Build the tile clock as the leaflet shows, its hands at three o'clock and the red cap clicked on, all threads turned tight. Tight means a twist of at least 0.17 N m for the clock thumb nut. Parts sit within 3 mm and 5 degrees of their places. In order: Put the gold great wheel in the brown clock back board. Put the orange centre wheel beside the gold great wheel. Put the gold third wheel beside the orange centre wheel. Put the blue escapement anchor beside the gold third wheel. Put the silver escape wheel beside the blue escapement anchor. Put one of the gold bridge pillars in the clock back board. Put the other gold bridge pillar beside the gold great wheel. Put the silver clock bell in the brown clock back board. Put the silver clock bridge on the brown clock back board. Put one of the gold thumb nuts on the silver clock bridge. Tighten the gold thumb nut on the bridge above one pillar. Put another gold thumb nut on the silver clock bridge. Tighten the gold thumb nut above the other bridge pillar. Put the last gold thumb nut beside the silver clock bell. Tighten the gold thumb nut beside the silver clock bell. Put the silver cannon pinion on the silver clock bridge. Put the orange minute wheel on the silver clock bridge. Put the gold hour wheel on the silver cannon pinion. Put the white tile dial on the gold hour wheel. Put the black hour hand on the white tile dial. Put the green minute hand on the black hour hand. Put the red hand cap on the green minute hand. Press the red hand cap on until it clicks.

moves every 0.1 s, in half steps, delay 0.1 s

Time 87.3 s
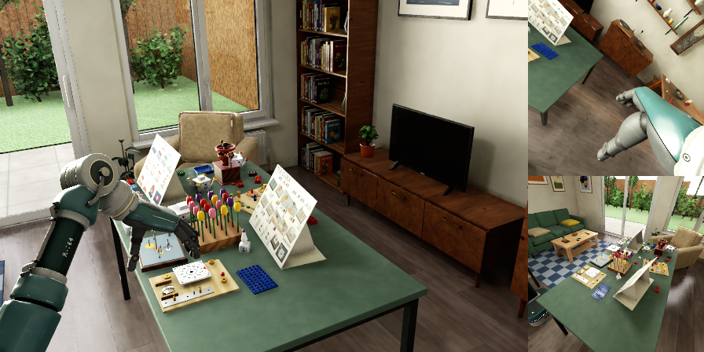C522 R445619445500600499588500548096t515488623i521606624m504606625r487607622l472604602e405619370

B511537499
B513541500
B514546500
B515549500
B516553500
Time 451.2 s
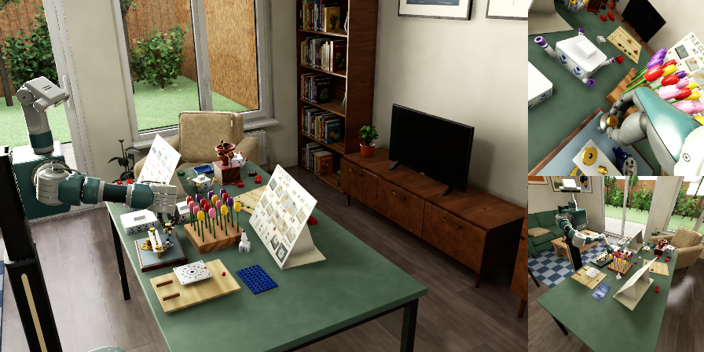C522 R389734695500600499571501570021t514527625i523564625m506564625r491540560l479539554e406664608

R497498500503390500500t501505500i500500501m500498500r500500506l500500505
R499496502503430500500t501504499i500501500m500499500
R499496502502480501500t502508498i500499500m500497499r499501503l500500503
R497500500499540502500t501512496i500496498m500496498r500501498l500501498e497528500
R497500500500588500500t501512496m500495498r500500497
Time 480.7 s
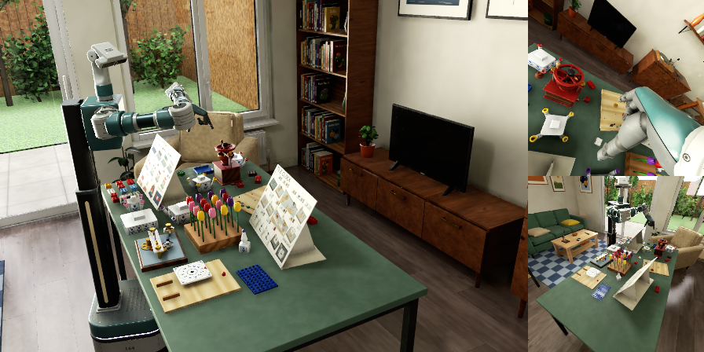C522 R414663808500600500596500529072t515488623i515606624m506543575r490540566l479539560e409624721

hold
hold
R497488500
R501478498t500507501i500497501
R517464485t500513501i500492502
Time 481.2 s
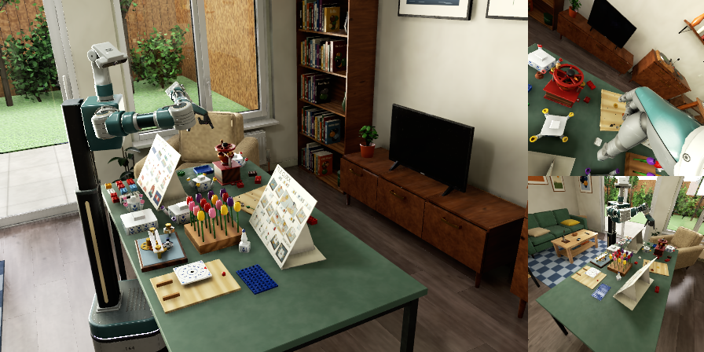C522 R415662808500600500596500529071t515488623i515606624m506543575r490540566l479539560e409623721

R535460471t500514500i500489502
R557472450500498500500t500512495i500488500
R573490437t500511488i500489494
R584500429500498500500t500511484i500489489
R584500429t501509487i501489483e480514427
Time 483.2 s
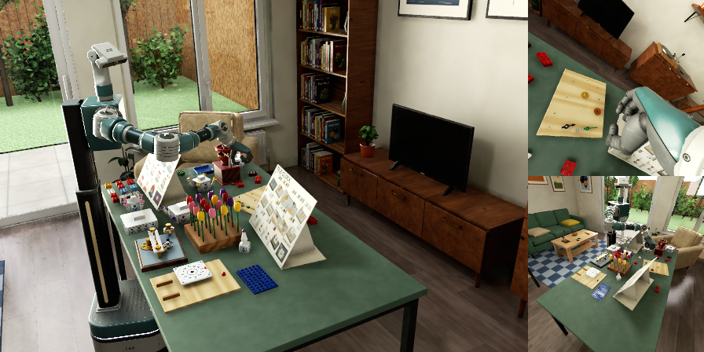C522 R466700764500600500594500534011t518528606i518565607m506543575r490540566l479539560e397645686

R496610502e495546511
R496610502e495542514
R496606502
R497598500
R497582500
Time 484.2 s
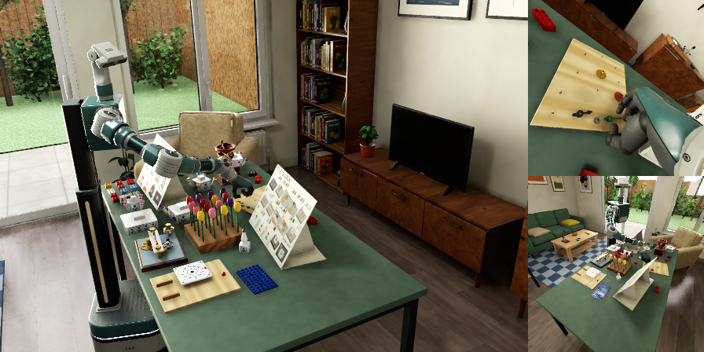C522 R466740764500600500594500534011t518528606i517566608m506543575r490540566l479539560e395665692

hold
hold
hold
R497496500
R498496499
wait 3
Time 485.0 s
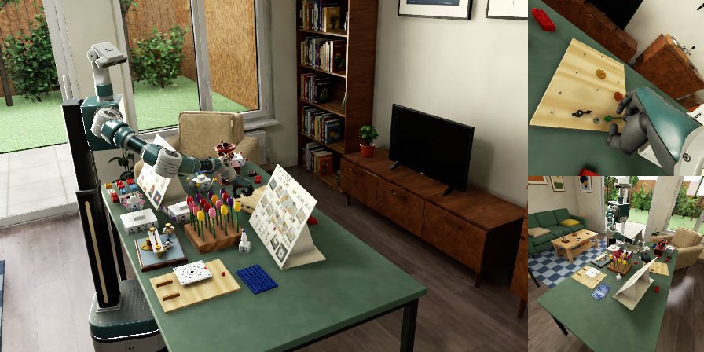C522 R466739763500600500594500534011t518528606i517566608m506543575r490540566l479539560e395665692

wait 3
R497508505
R494520508
R491540516e500516517
R491552520502500501500
R489552519
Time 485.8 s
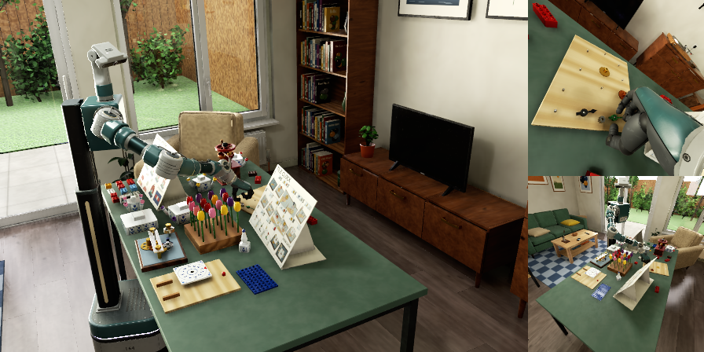C522 R465745765500600500594500534011t518528606i517566608m506543575r490540566l479539560e395667694

R491542513
R494526508
R497518505
hold
hold
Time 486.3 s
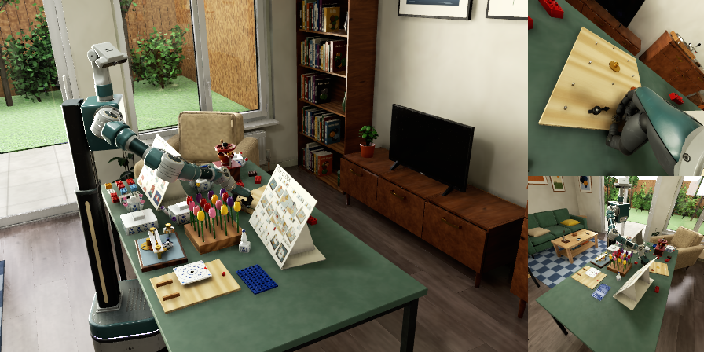C522 R464754768500600500594500533011t518528606i518565607m506543575r490540566l479539560e395672699

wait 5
R498498503t500503500i500498501
Rt500505500i501496501
Ri501495500
R497498500i501495500
Ri500495500
Rt500501500i500495500
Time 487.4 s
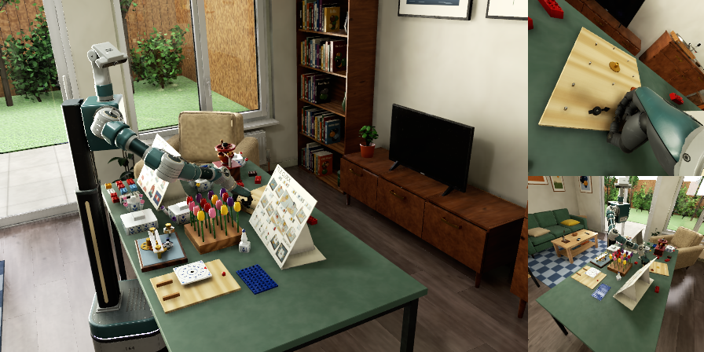C522 R464754768500600500594500533004t518533606i519561608m506543575r490540566l479539560e395672699

Rt500502500i500495500
Rt500500499i500499499m500500499r500500499l500500499
Rt500502498i500499498m500500497r500500497l500500498
Rm500500497l501500497
Rt501504499i501497499m500500497r500500497
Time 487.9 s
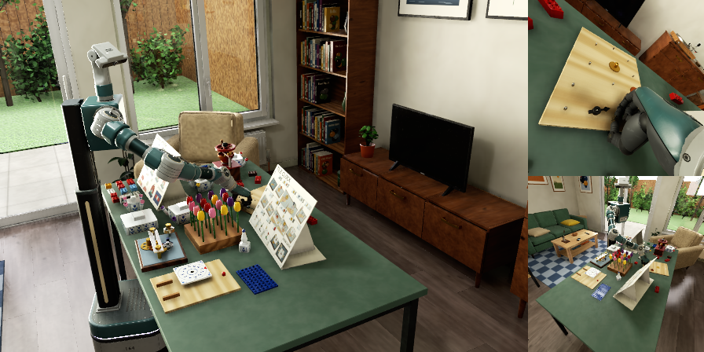C522 R464753768500600500594500533002t517533606i518557607m506543573r491540565l478539559e395672699

Rt501502499m500500497r500500497l501501497
Rm500500497
Ri500497499m500500497r499501498
R499488502m500500497r499501498l500501498
R499474502
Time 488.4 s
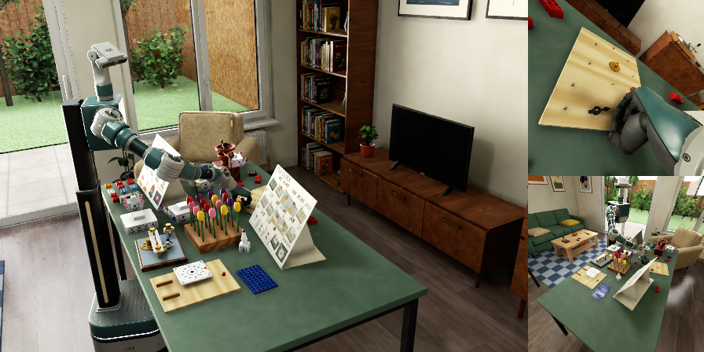C522 R464754768500600500594500533001t518534606i519557608m506544568r490540561l479540555e395672699

R499450502
R497430500e509464480
R499408502e510452475
R497394500e509448472
R495388497e506448470
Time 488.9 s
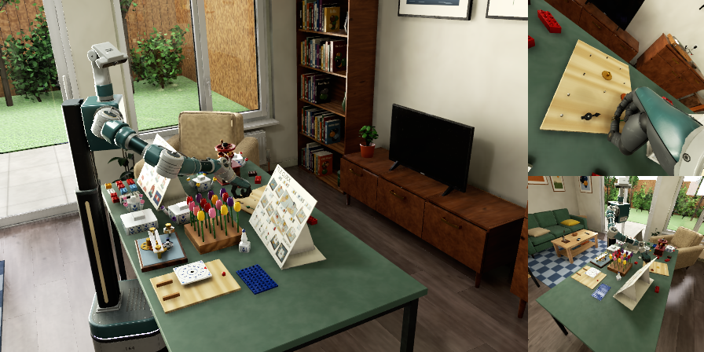C522 R464740768500600500594500533001t518534606i518557608m506544566r490541559l479541553e396665694

R490388490500498500500e500448466
R480392479500494500500e491448457
R468400466500490500500e480450445
R455414449500488500500
R444430437499486502500
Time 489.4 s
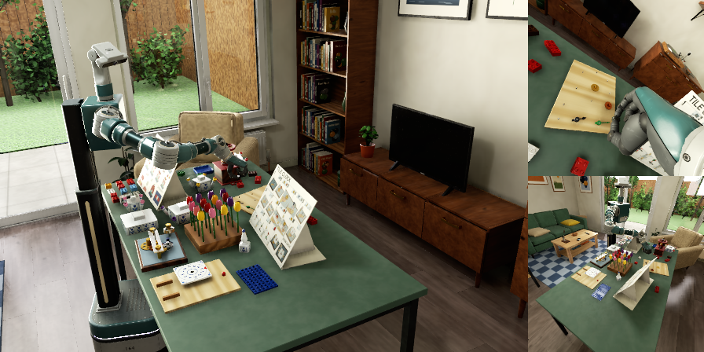C522 R461712763500600501593499537001t518534606i518557608m506544566r490541559l479541553e394651683

R437452427499484502500
R431468420500482500500
R426484417500480500500
R426494417500480500500
R426498417499480502500
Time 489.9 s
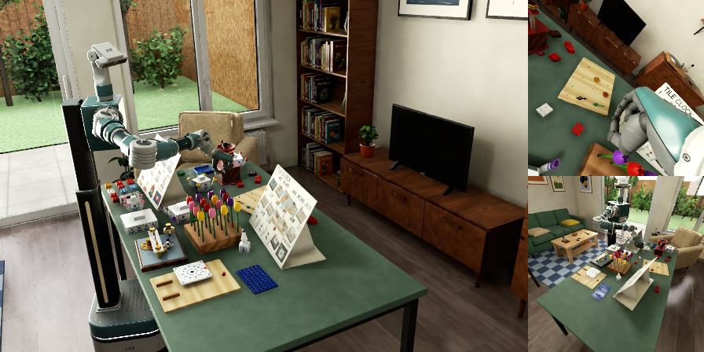C522 R444700744501600500586499550001t518534606i518557608m506544566r490541559l479541553e377643663

R426500417499480502500
R426500417500480500500t500502500i501496498m500501500r500501499
R426500417500480500500
R427498415500482500500
R427500415499482502500
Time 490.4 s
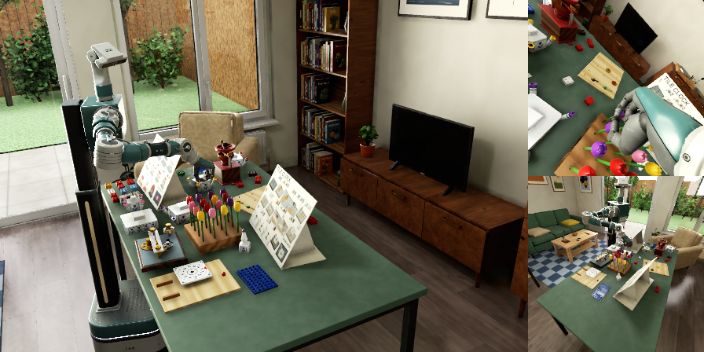C522 R425700722501600500576499565001t518534606i519557608m506544566r490542559l479541553e350636649

R427500415497480500500
R426500417498480499500e398472492
R426498417500480500500e401476499
R427498415500480500500e406486505
R427500415499480502500
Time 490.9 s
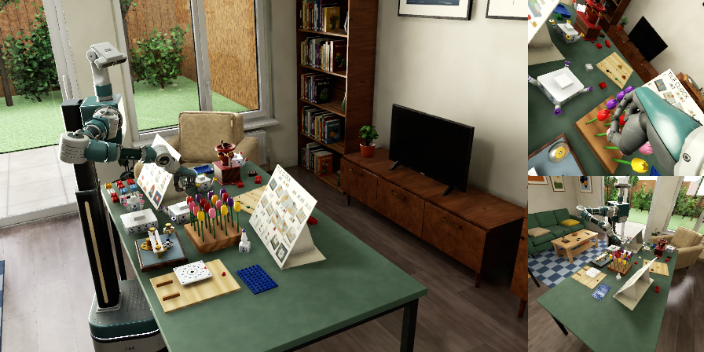C522 R406700700501600500564499577002t518534607i519556608m506544566r490542559l479541553e323628645

R427502415499480502500
R428512418497480500500
R433528422498480499500
R442554433499482502500
R453574445499486502500
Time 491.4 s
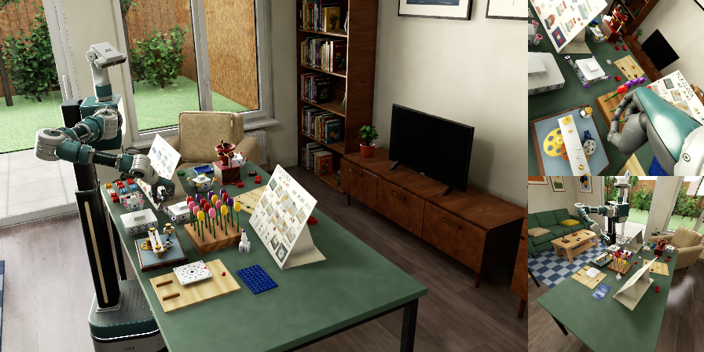C522 R388703678501600500550500587002t518534607i519556608m506544566r490542559l479541553e302626648

R468580466499490502500
R483574483
R493556495
R498534499
R499514502498500499500
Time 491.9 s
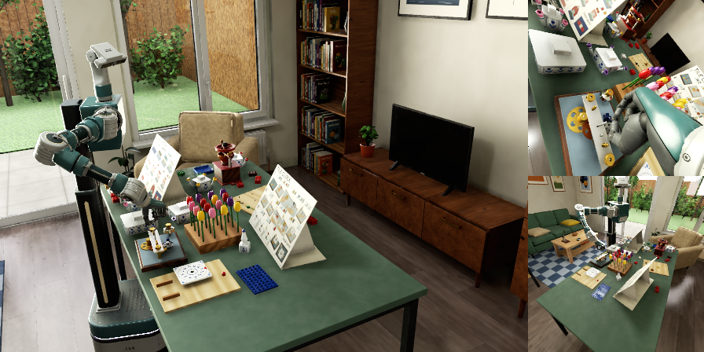C522 R380721669500600500543500590002t518534607i519556608m506544566r490542559l479541553e304629648

R500504503
hold
hold
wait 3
R502500504
hold
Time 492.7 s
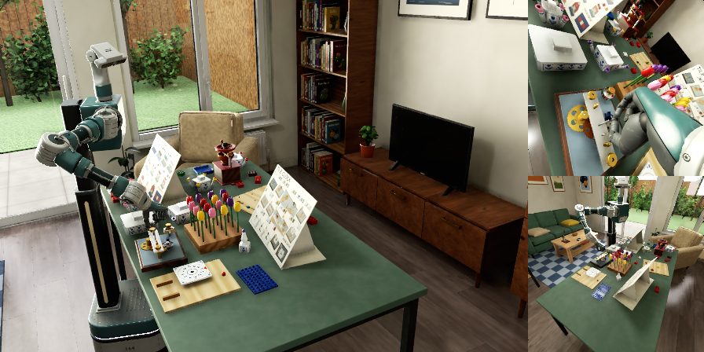C522 R380723669501600500543500590002t518534607i519556608m506544566r490542559l479541553e305630647

hold
hold
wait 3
R499504502
R496512502500500503500
R496518502
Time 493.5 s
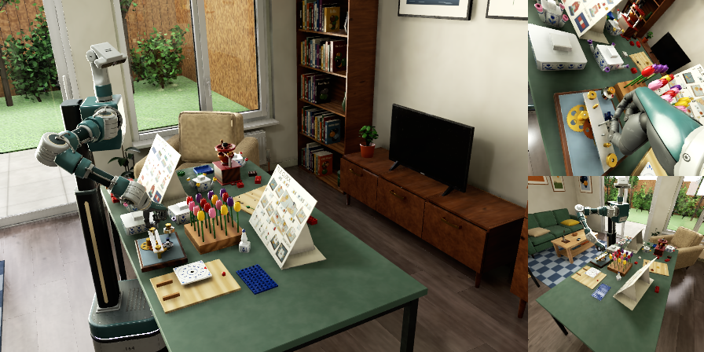C522 R380724669501600500543500590002t518534607i519556608m506544566r490542559l479541553e305630647

R496520502500500503500
R497518500
R499514502
hold
hold
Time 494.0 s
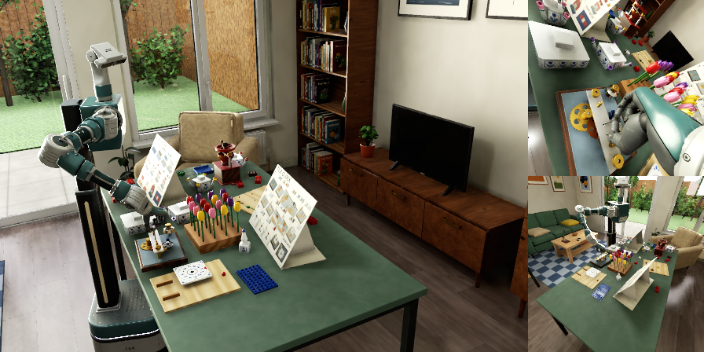C522 R380728669499600500543500590001t518534606i519556607m506544566r490542559l479541553e308631647

hold
hold
R499506502
R499516502
R499530502
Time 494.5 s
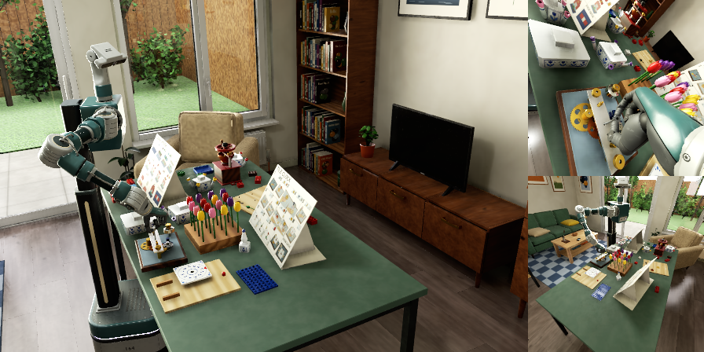C522 R380730670499600500543500590002t518534607i519556607m506544566r490542559l479541553e308631647

R499542502
R499542502
R499536502
R499524502
R497516500
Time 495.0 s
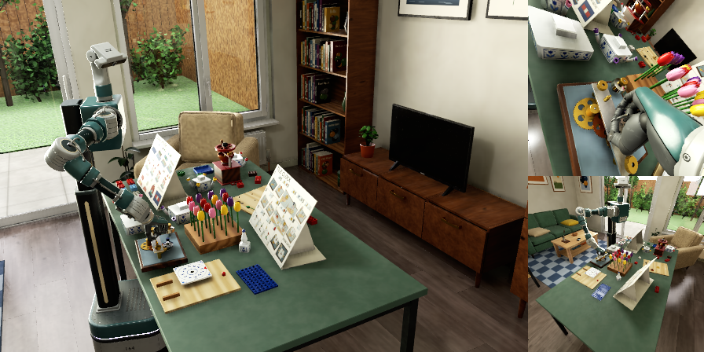C522 R380739670499600500543500590002t518534607i519556607m506544566r490542559l479541553e314634646

hold
hold
hold
Rt500501499i500499499
Rt500499500i500499500
Ri500501500
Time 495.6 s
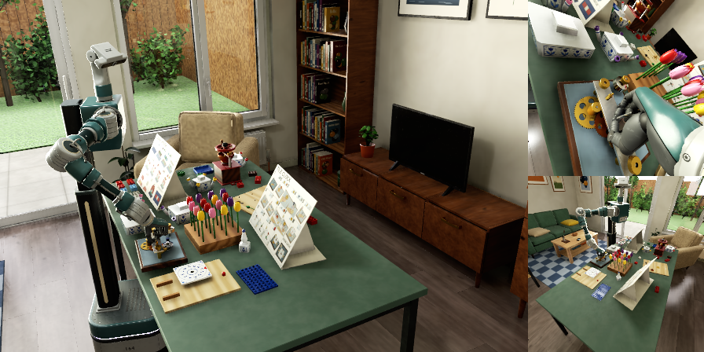C522 R380741669499600500543500590002t518534606i519557608m506544566r490542559l479541553e315635645

Rt500498500i500501500
Rt500497500i500502500
Rt500497500i500503500
Rt500497500i499506500m500499503r500500502l500500502
Rt500499500i499506500m500499505r500499505l500499504
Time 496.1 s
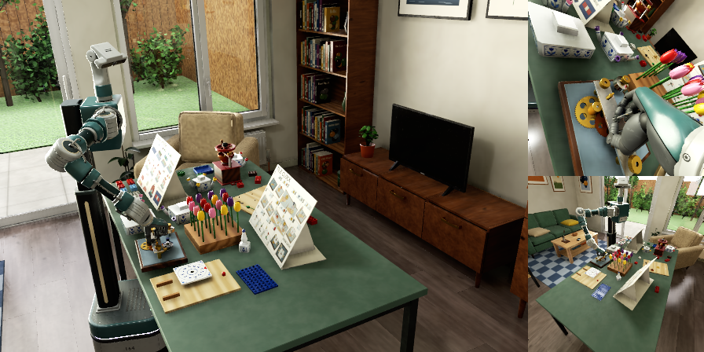C522 R380741669499600500543500590007t517530606i519560608m506544566r490542559l479541553e315635645

Ri499504500m500500506
Ri500501500m500500504r500499504l501498503
Rm500500503r500500502l500499502
Ri500499500r500500502l500500502
hold
hold
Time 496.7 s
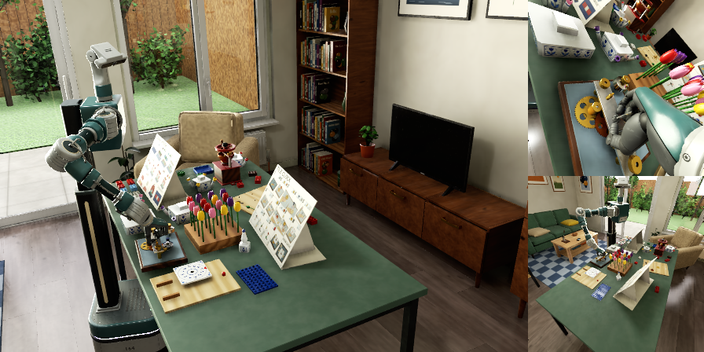C522 R380741669499600500543500590009t518530606i518565608m506543574r490540566l478539559e315635645

hold
R500492503e494504501
R500482503e487500501
R500468503e479494502
R499456502
R499448502
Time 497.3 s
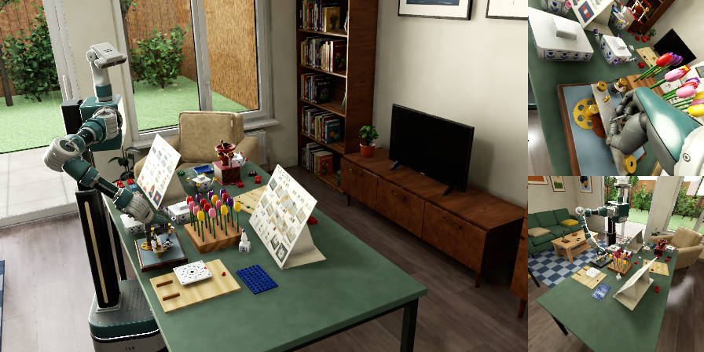C522 R380736669499600500543500590009t518530606i518564608m506543574r490540566l478539559e312635646

R499450502
R500462503
R502476501
R500488503
hold
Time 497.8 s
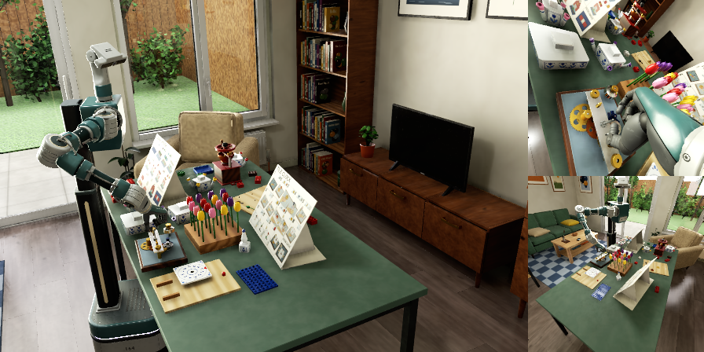C522 R380727669499600500543500590009t518530606i518564608m506543574r490540566l478539559e307631647

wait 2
Rt500499501i499501502
Rt501493509i498509511
Rt501481517i497524517
Rt500470516i498533513
Rt498469507i500526504
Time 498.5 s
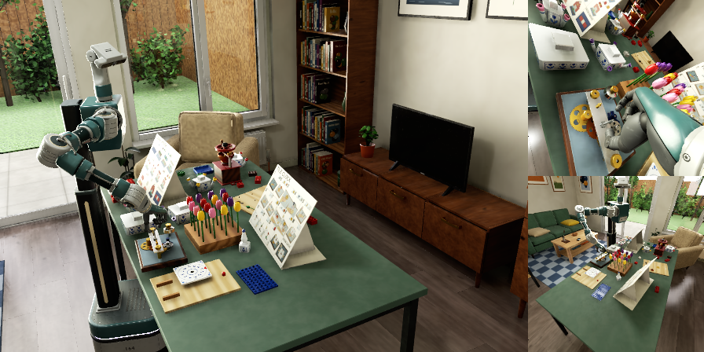C522 R380726669499600500543500590032t519516620i514583624m506543574r490540566l478539559e306631647

Rt498479500i501515498
Rt498489498
Rt498495499
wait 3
R500488503i500503499
R500472503
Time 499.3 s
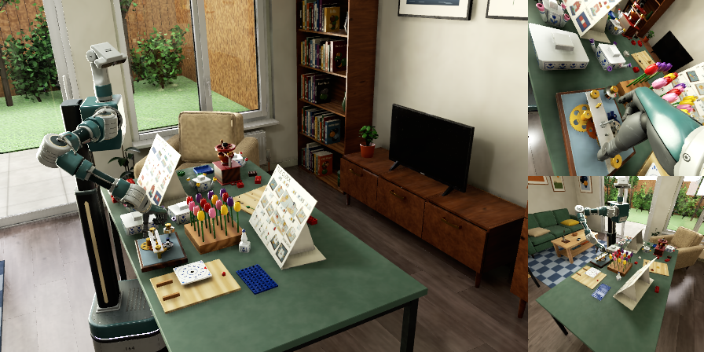C522 R380726669499600500543500590070t515488623i515603625m506543574r490540566l478539559e306631647

R502448504
R507428507500502500500
R516408516502506501500
R526398525502510501500t500507501i500497501
R540402537503516502500t500512501i500492501
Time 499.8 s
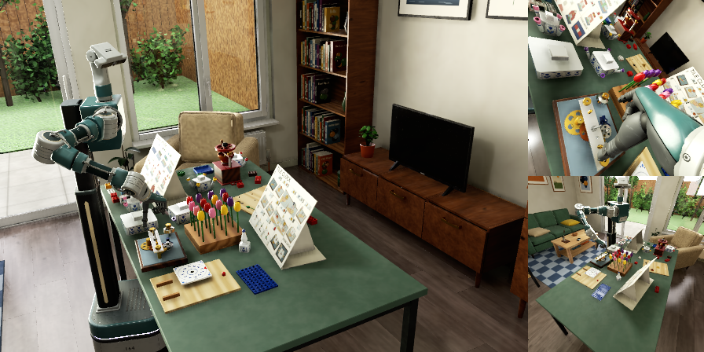C522 R381712671499600500545500589071t515488623i515605624m506543574r490540566l478539559e301628648

R553414549503522502500t500515501i500488501
R568432560503528502500t500513500i500490500
R577450568505530503500t500512500i500494499
R582468574505532503500t500513500i500493499
R586482577506536502500t500513500i500490500
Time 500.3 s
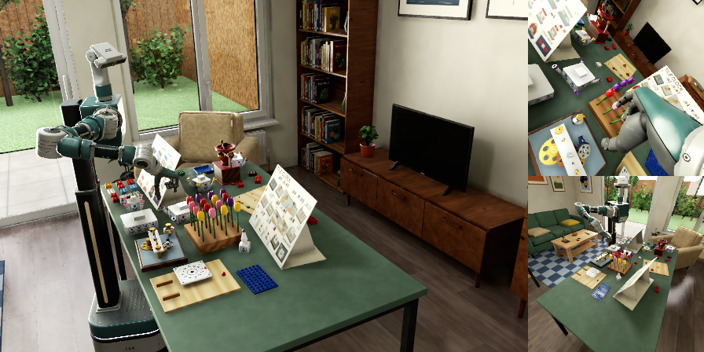C522 R396691683497600503562499578044t515507624i515590626m506543574r490540566l478539559e307624647

R586492579506536502500t500511500i500489500e581516488
R584496578506536502500t500509500i500488500
R584498578506536502500t500508500i500488500
R584500578506536502500t500498500i500497500
R584502578506536502500t500504499i500494499m500500498r500500499l501500499
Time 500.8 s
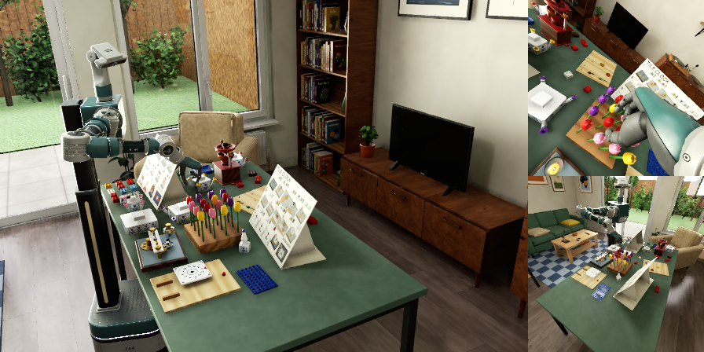C522 R418689703496600509583498555019t515524624i515573626m506543574r490540566l478539559e330628645

R584500578506536502500t500501500i500497500m499500500r500500501l501500500
R582500579506538502500t500504500i500495500m500500501r500500501
R583500577504538501500t500501500i500498500m500500501r500500501e606534540
R583498577506536499500t500505499i500494499m500500498r500500497l500500498e603528548
R581498576506536499500t500501500i500498500m500501500r500500499l500499500
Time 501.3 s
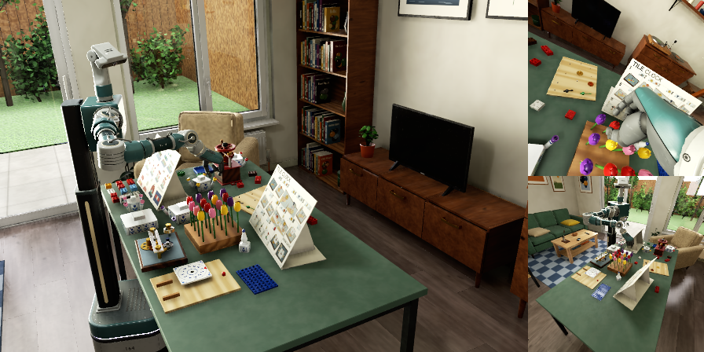C522 R441689722498599515597498526014t515527624i515567625m506543574r490540566l479539559e358639652

R581502576506536499500t500504499i500495499m500500499r500500499l500500499
R581500576506536499500t500499500i500501500m500500502r500500502l500500501
R581504576504536498500r500500501
R581508576504536498500t500498501l500500501
R580520575504536498500e576522594
